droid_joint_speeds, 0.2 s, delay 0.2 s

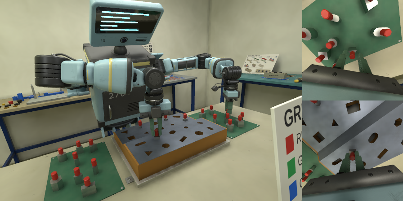R joints 127 14 -102 91 -78 81 -83, 490 -16 95, -1 1 -100, 37 93 0, 15. L joints 139 78 -122 105 -88 80 -105, 440 472 49, 0 0 -100, -77 64 0, 34. Torso joints 416. Base. Camera 945 -258 378, -85 43 -29, 47 88 -7

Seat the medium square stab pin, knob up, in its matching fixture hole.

[0.01, 0.00, 0.01, 0.00, 0.01, 0.01, 0.00, 0.90, 0.00, 0.01, 0.00, 0.01, 0.00, 0.00, 0.00, 0.69, 0.000, 0.000, 0.000, 0.00]
